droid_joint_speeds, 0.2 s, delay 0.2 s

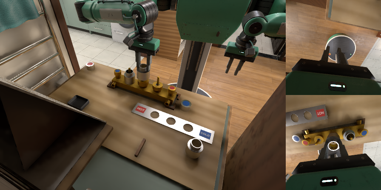R joints 85 52 -75 118 92 -101 75, 507 -232 155, 1 0 -100, -17 -99 0, 35. L joints 99 43 -96 136 -86 86 -97, 380 140 118, 0 0 -100, -16 -99 0, 26. Torso joints 549. Camera 1076 -76 560, -69 -19 -70, -27 96 1

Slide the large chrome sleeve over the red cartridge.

[0.00, 0.00, 0.00, 0.00, 0.00, 0.00, 0.01, 0.76, 0.00, 0.00, 0.00, 0.00, 0.00, 0.00, 0.00, 0.76, 0.000]
